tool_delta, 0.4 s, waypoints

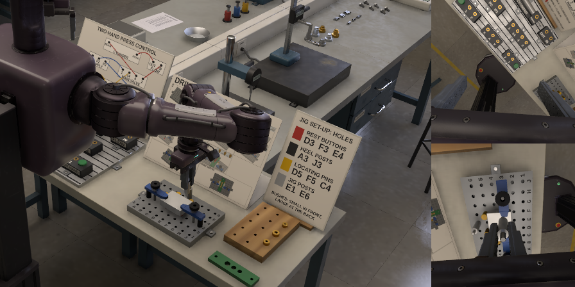R 13 1122 1427, 1 100 0, -60 0 -80, 15. L -411 821 1695, 0 100 0, 99 0 14, 110. Base. Camera 1274, 5 57 82, 100 -8 0

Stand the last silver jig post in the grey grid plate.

R459550548499500500493 L500500500500500501500 B500500500
